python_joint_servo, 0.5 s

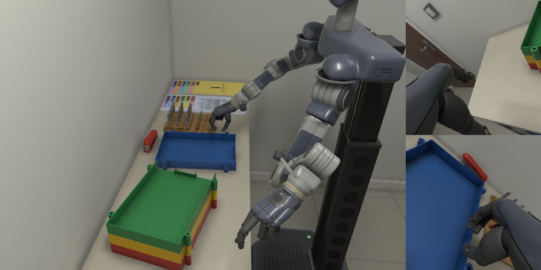R joints 62 56 -113 116 9 -72 71, 444 -161 86, 10 -3 -99, 99 -2 10, 24, tips 15 28 124, 24 66 125, 7 66 125, -10 40 64, -22 39 57. L joints 47 36 35 105 13 -101 -41, 304 600 222, 14 10 -99, -81 -56 -17, 96, tips 15 12 123, 24 -103 125, 6 -106 125, -10 -40 66, -21 -39 59. Torso joints 673. Base. Camera 383 1202 868, 9 -85 -52, -99 -10 0
right.servo_j([1.083, 0.974, -1.973, 2.029, 0.159, -1.249, 1.237])
right.gripper.move(0.024)
right.move_thumb(0.015, 0.028, 0.124)
right.move_index(0.024, 0.066, 0.125)
right.move_middle(0.007, 0.066, 0.125)
right.move_ring(-0.010, 0.040, 0.064)
right.move_little(-0.022, 0.039, 0.057)
left.servo_j([0.813, 0.629, 0.609, 1.835, 0.230, -1.768, -0.710])
left.gripper.move(0.096)
left.move_thumb(0.015, 0.012, 0.123)
left.move_index(0.024, -0.103, 0.125)
left.move_middle(0.006, -0.106, 0.125)
left.move_ring(-0.010, -0.040, 0.066)
left.move_little(-0.021, -0.039, 0.059)
torso.move(0.673)
base.move(0.000, 0.000, 0.000)

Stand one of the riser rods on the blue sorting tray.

right.servo_j([1.155, 1.099, -1.821, 1.825, 0.330, -1.062, 1.145])
right.move_ring(-0.010, 0.040, 0.066)
right.move_little(-0.021, 0.039, 0.060)
left.move_thumb(0.015, 0.012, 0.124)
left.move_index(0.024, -0.106, 0.124)
left.move_middle(0.006, -0.107, 0.125)
left.move_little(-0.021, -0.039, 0.060)
